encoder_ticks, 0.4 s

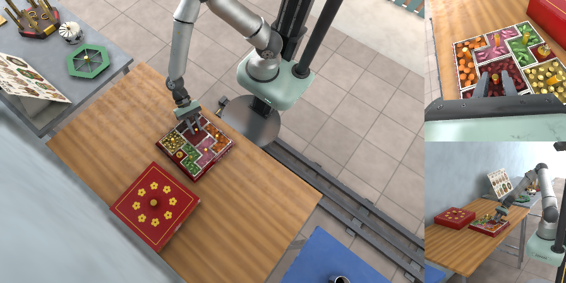R joints 60 45 42 120 -143 -36 -129, 488 -33 60, 26 71 -66, 94 -34 0, 26. Torso joints 445. Base. Camera 835 353 1141, -30 -25 -92, -65 76 0
2735,2558,2522,3412,418,1639,581,26,445,0,0,2048

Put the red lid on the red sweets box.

2735,2537,2527,3411,423,1624,593,26,445,0,0,2048
